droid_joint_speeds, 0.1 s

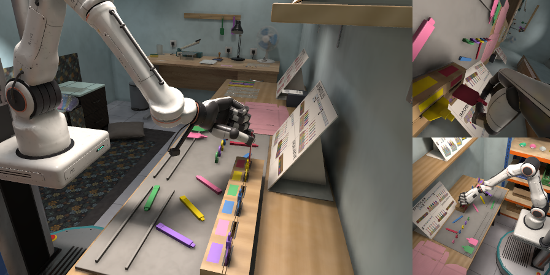R joints 8 20 121 -53 -58 -32, 732 79 962, 95 4 -31, -8 99 -14, 0, tips 28 51 154, 26 81 156, 9 64 89, -14 61 80, -31 60 72. Torso joints 472. Base. Camera 743 -712 1315, -18 89 -42, 98 21 3

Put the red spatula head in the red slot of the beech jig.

[0.02, 0.11, 0.01, 0.22, -0.17, 0.03, 1.00, 0.000, 0.000, 0.000, 0.000, 0.000, 0.000, 0.000, 0.000, 0.000, 0.000, 0.000, 0.000, 0.000, 0.000, 0.000, 0.000, 0.000, 0.000, 0.00]
